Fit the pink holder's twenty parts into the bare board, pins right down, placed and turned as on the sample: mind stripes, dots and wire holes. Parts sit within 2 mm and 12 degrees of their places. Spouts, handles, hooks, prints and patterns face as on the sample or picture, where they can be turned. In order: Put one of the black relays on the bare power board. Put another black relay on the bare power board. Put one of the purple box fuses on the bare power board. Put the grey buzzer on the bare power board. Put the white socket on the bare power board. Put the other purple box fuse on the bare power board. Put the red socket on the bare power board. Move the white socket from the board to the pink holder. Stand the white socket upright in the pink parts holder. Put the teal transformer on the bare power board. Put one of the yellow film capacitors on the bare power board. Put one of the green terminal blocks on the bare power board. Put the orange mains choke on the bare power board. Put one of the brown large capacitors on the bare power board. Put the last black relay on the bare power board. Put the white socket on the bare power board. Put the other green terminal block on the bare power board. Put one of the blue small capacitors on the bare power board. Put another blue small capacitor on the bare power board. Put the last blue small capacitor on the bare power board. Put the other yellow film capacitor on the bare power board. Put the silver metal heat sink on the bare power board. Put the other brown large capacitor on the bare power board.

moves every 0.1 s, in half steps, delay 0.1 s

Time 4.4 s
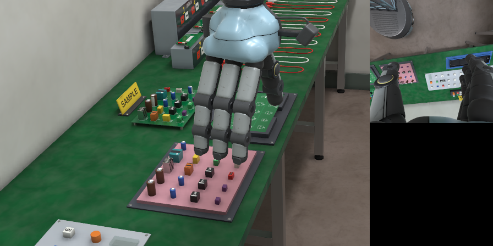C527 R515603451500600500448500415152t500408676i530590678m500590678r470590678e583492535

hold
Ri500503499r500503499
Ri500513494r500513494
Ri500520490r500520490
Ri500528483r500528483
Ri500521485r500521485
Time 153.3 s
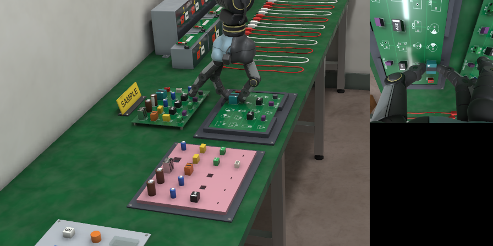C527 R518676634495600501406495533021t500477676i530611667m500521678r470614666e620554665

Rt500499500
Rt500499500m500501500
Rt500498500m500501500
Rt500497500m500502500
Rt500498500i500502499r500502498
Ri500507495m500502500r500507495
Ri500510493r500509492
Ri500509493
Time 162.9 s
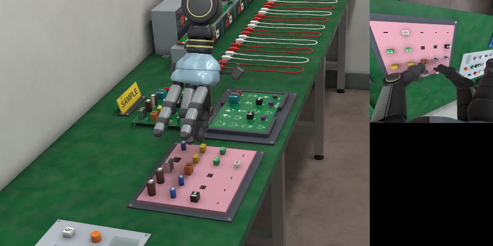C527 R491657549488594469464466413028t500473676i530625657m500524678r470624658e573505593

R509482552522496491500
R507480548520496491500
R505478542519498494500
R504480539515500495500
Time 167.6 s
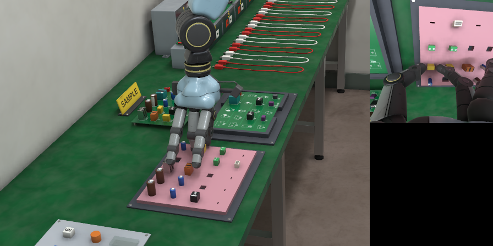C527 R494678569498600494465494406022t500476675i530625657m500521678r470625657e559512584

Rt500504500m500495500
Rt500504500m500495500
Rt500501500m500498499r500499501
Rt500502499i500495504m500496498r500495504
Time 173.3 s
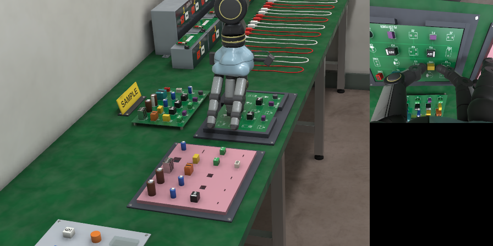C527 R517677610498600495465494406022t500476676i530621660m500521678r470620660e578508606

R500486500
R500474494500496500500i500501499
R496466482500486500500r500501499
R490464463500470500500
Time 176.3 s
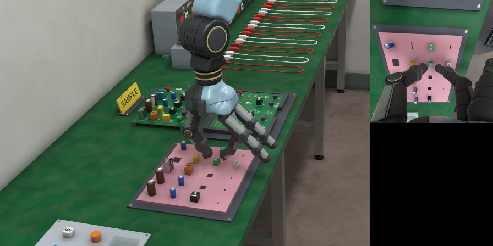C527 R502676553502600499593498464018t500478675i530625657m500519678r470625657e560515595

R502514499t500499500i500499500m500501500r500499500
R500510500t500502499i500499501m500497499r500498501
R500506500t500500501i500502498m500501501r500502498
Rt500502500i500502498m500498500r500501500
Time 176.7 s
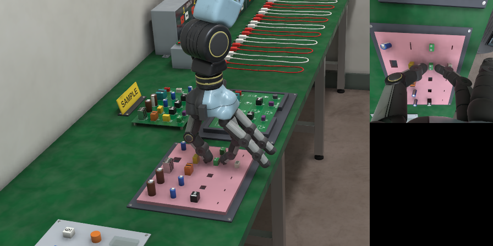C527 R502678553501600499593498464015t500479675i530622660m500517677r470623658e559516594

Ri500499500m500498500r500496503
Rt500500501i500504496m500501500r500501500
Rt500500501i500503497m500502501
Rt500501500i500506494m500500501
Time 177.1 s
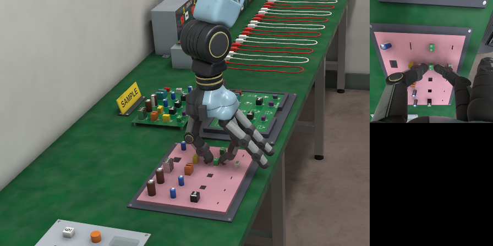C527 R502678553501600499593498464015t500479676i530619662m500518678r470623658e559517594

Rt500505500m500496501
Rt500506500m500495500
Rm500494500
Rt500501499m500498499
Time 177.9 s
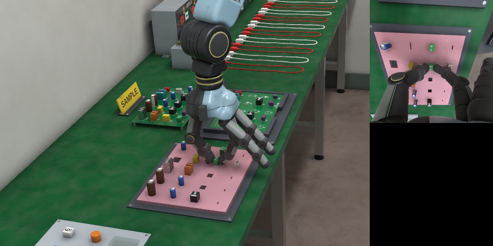C527 R502678553501600499593498464007t500483676i530620661m500514678r470619661e559517594

Ri500494505r500495504
Ri500493505
Rr500496504
R500496500i500498501r500495504
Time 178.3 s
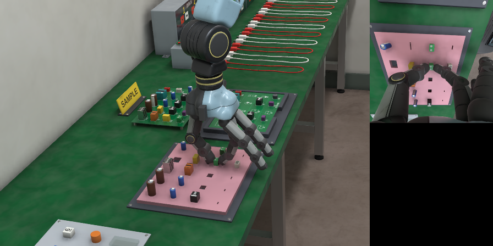C527 R502678553501600499593498464007t500483676i530612667m500514679r470615665e559517594

R500490500i500498501
R500476500r500499500
R503466501r500499500
R507458508
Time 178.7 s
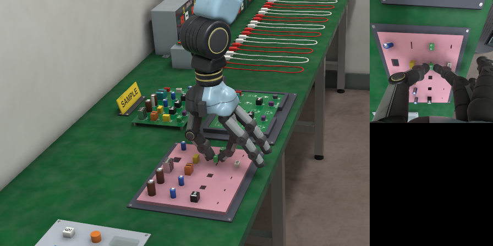C527 R502673553501600499593498464007t500483676i530610668m500514679r470611667e562514595

R514458518
R528466541
R543478560
R557488578499500498500
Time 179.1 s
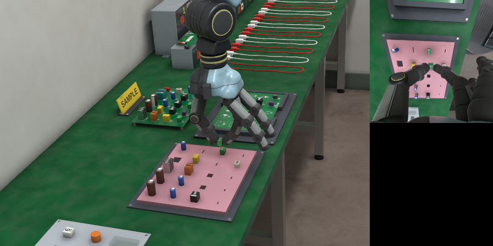C527 R507666561501600499593499464007t500483676i530610668m500514679r470610668e572508598

R563496589
R567500594
R568502591
R564506586
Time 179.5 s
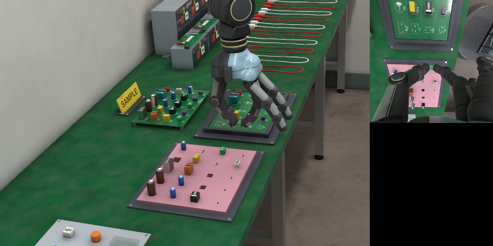C527 R521666580502600498593498465007t500483676i530610668m500514679r470610668e585504606

R557514578502502499500
R543524560
R530530539501500497500
R513532519
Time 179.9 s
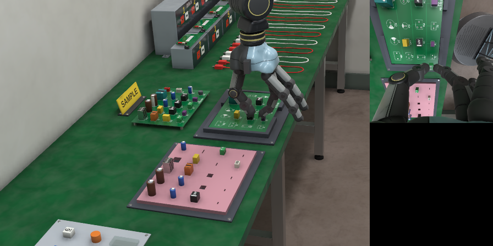C527 R530670593502600499593498464007t500483676i530610668m500514679r470610668e591504611

R504530507
R500520500
R500512500
hold
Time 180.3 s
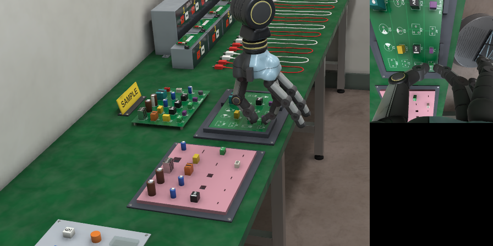C527 R531675594502600499593497464007t500483676i530610668m500514679r470610668e587507613

hold
hold
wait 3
R502500499501500502500
hold
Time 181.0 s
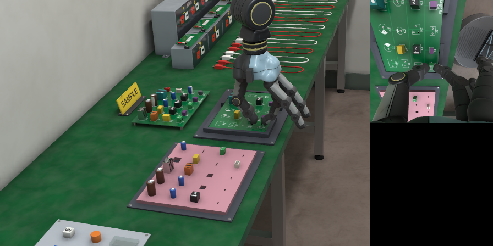C527 R531675594502600499593497464007t500483676i530610668m500514679r470610668e587507612

hold
R501502502
R501504502
R500506500
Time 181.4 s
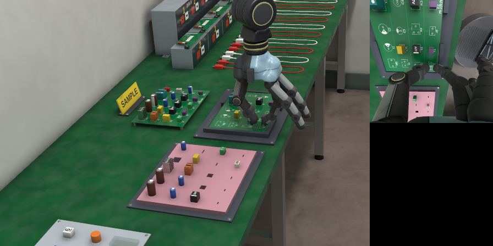C527 R531676594502600499593498464007t500483676i530610668m500514679r470610668e587507612

R500506500
R500504500
R500502500
hold
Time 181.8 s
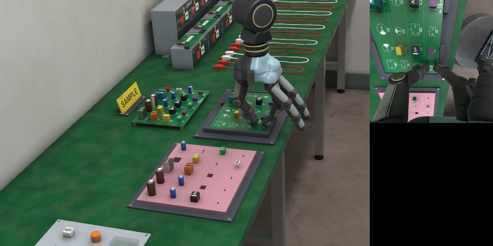C527 R531677594502600499593498464007t500483676i530610668m500514679r470610668e586507612

hold
hold
Rt500502499m500497499
Rt500501500m500499500
Rt500499500m500501500
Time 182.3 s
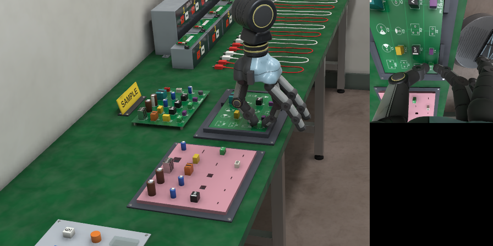C527 R531677594502600499593498464007t500483676i530610668m500514679r470610668e586507612

hold
Rt500498500m500501500
Rm500501500
Rt500495500i500501499m500505500r500501499
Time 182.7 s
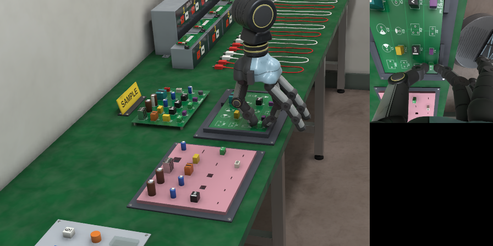C527 R531677594502600499593498464010t500482676i530610668m500516679r470610668e586507612

Ri500507495m500505499r500507495
Ri500510493r500510493
Ri500509493r500509493
Ri500508494r500508494
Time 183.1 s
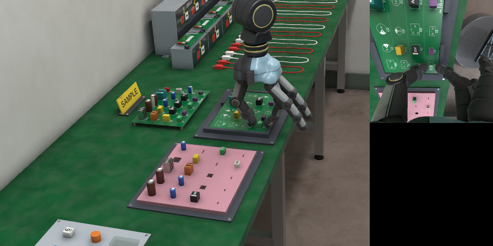C527 R531677594502600499593498464019t500478676i530616664m500520678r470616664e586507612

hold
Ri500503497
Ri500501499r500501499
R500494500
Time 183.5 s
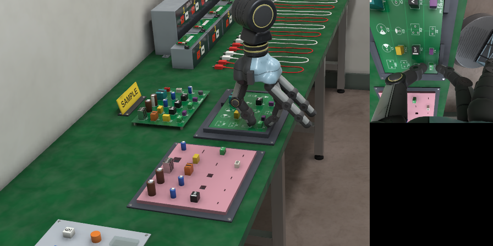C527 R531677594502600499593498464020t500477676i530623658m500521678r470624657e586507612

R499486498
R493476492
R483468480
R465466463
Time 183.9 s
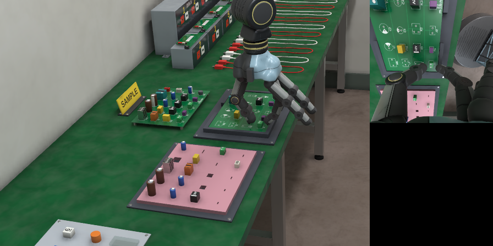C527 R530674593501600499593498464020t500477676i530625657m500521678r470625657e588506611

R446468444
R433476429501500502500
R426488423
R423496420
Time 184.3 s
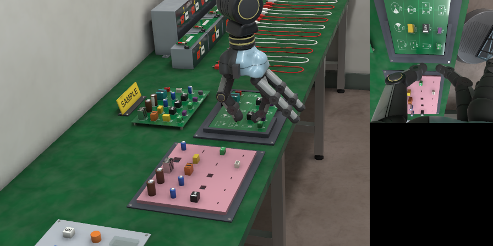C527 R519667580501600500593499464020t500477676i530625657m500521678r470625657e581506605

R423500420
R423500420499500503500
R423498420
R424500422501498502500
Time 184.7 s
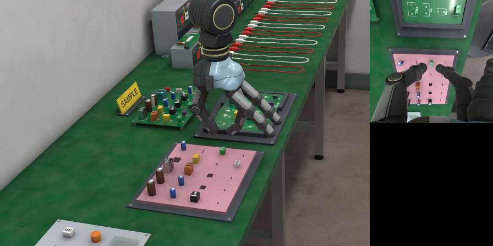C527 R503667564501600500593499464020t500477676i530625657m500521678r470625657e568511599

R429504424501498502500
R441508435
R455512452
R472516471
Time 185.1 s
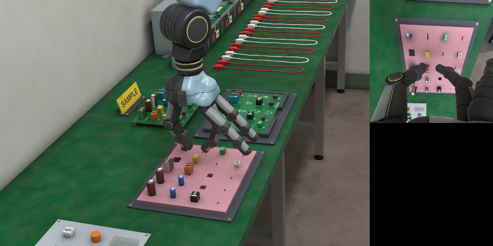C527 R489668549500600500593500464020t500477676i530625657m500521678r470625657e557517592

R487520485
R495516497
R500510500
R500506500
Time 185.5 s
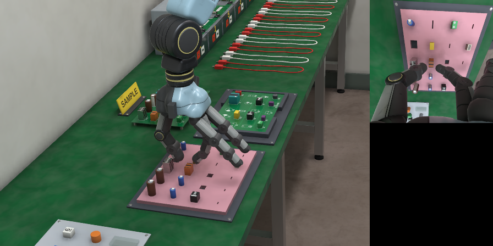C527 R486671546500600500593500464020t500477676i530625657m500521678r470625657e554520591

hold
hold
hold
hold
hold
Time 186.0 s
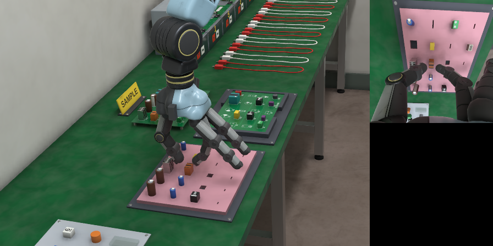C527 R486672546500600500593500464020t500477676i530625657m500521678r470625657e554520591

hold
R502504499
R502510499501500502500
R500516500
R500518500
R501518502
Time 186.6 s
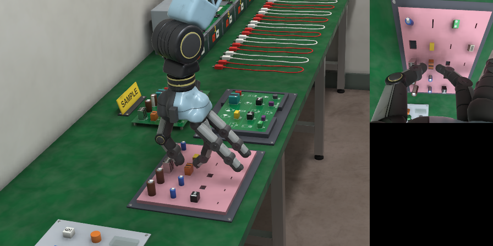C527 R486675546499600500593501464020t500477676i530625657m500521678r470625657e552521590

R501514502
hold
R500502500
hold
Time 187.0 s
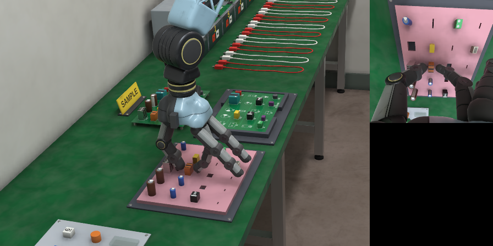C527 R486677546499600500593501464020t500477676i530625657m500521678r470625657e551522590

hold
Rt500505499m500497500
Rt500506499m500495500
hold
Rt500505500m500495500
Rt500501500m500499499
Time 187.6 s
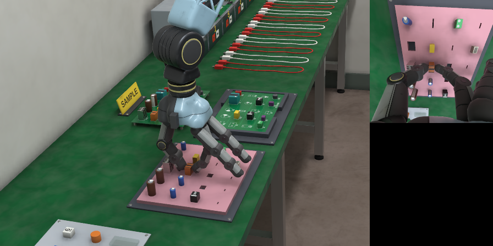C527 R486677546499600500593501464012t500482676i530625657m500517678r470625657e551522590

Rt500502499i500496504m500495498r500496503
Ri500493506r500493506
Rt500503499i500493506m500494499r500493506
Rr500493506
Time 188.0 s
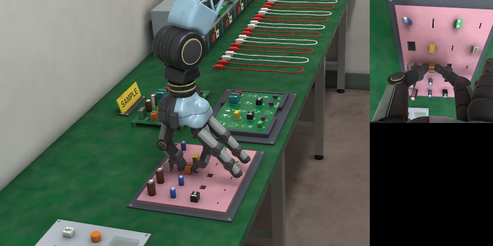C527 R486677546499600500593501464011t500482676i530620661m500516678r470620661e551522590

Ri500496503r500494505
Ri500496503r500496503
R500498500r500499501
R500494500i500497502
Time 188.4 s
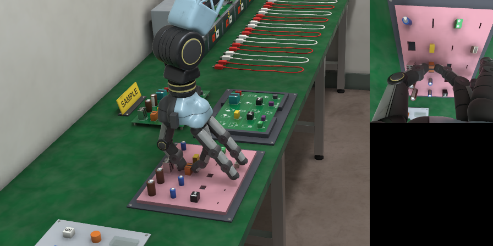C527 R486677546499600500593501464010t500482676i530615665m500516678r470614666e551522590

R500484500
R500472500i500497502r500502498
R504460505
R506456513
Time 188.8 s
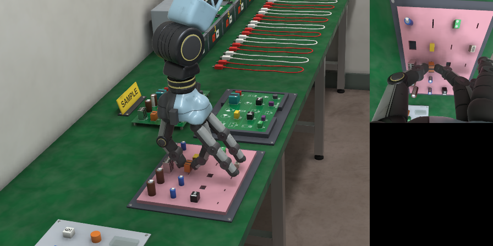C527 R486674546499600500593501465010t500482676i530613667m500516679r470615666e553520590

R516460530
R528472554
R540484577497498499500
R547492592
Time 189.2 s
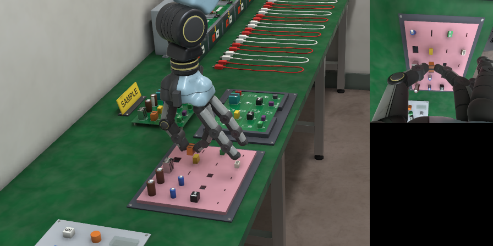C527 R490666554499600500594501465010t500482676i530612667m500516679r470612668e564514596

R551498599
R555500602
R555500602
R555500602
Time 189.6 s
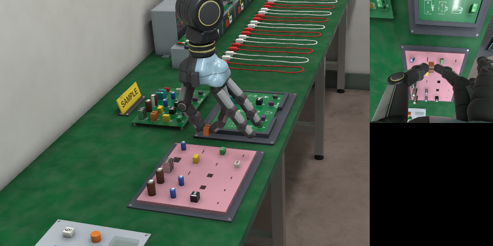C527 R501665575499600499594501466010t500482676i530612667m500516679r470612668e576510607

R551504597502498499500
R547510592
R539518575
R528526554499500498500
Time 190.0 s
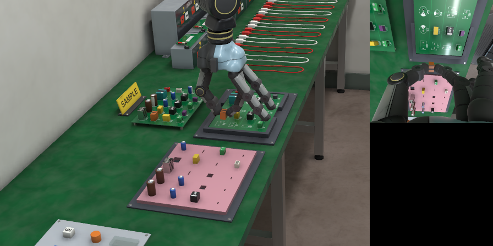C527 R511667595499600499594501466010t500482676i530612667m500516679r470612668e586509615

R516532530
R506532513
R501524504
R500514500
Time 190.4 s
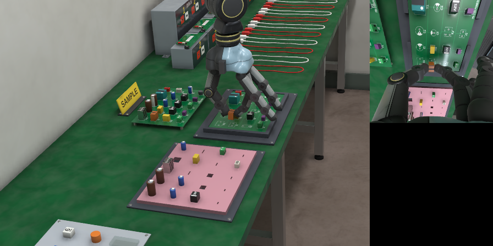C527 R514673600499600499594500467010t500482676i530612667m500516679r470612668e584513618

R500506500
hold
hold
hold
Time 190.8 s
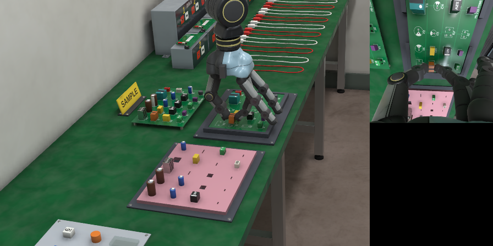C527 R514674601499600499594500466010t500482676i530612667m500516679r470612668e583513618

R500500500
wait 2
R500502500
R499502498502504499500
R499504498
R499504498
R503506501
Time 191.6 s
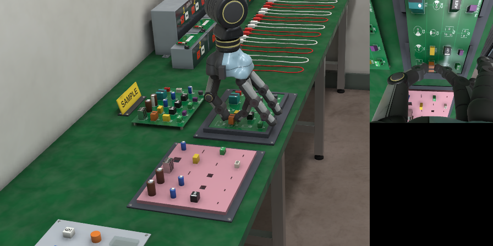C527 R514675600500600500594500465010t500482676i530612667m500516679r470612668e582513617

R501506502
R500500500
hold
hold
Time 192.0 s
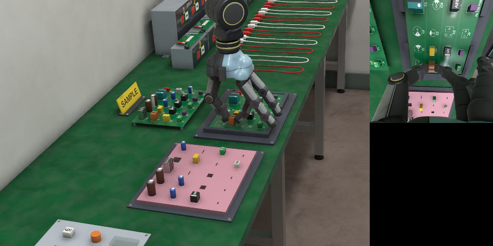C527 R514676600500600500594500465010t500482676i530612667m500516679r470612668e582513617

hold
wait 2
R500498500
hold
R500496500
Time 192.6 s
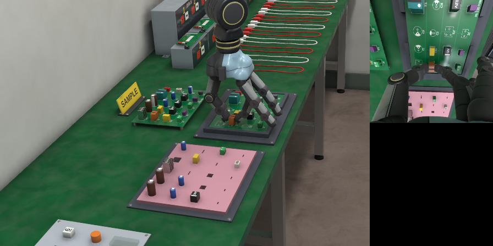C527 R514675600500600500594500465010t500482676i530612667m500516679r470612668e582513617

hold
R500500500499502498500
hold
R500504500
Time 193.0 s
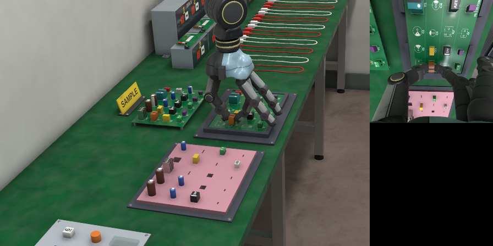C527 R514675600500600500593499464010t500482676i530612667m500516679r470612668e582513617

R502506499
R502506499
R500500500
hold
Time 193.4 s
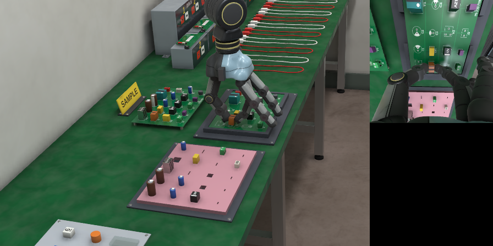C527 R514676600500600500593499464010t500482676i530612667m500516679r470612668e581514618

hold
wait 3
R500498500
R500496500
hold
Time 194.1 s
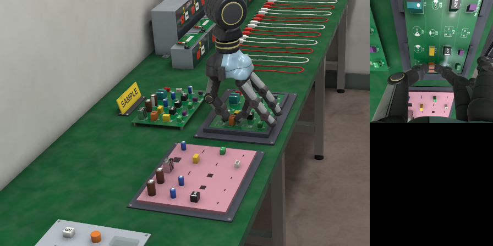C527 R514675600500600500593499464010t500482676i530612667m500516679r470612668e582514618

hold
hold
R500500500499500498500
R500500500498498494500
R500502500496496495500
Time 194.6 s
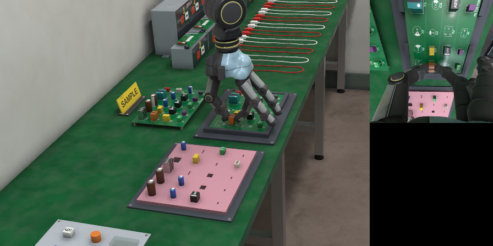C527 R514675600502600499593498465010t500482676i530612667m500516679r470612668e582514618

R500504500497498497500
R500506500
R498506501
hold
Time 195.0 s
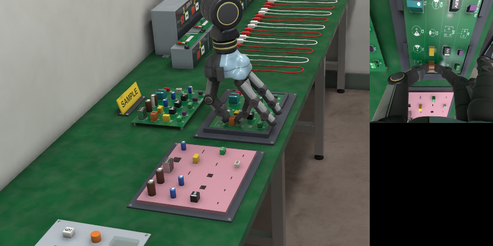C527 R514676600504600498594496465010t500482676i530612667m500516679r470612668e581516620

hold
hold
hold
Rt500501500m500497499r500503498
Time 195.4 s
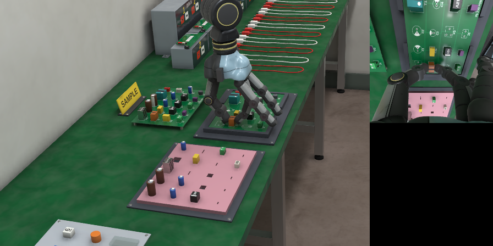C527 R514676600504600498594496465010t500482676i530612667m500516679r470612668e581516620

Rt500501500m500499500r500501500
Rt500499500m500501500
Rm500501500
Rt500499500m500501500
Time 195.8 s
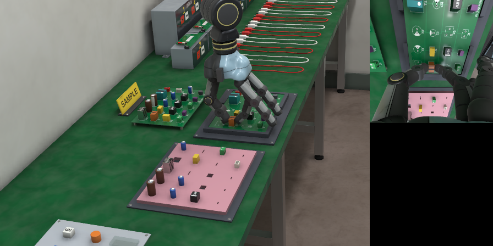C527 R514676600504600498594496465013t500481676i530612667m500517679r470612667e581516620

Rt500498500m500501500
Rt500495500i500501499m500505500r500501500
Rt500495499i500507495m500505499r500506495
Ri500510493r500509493
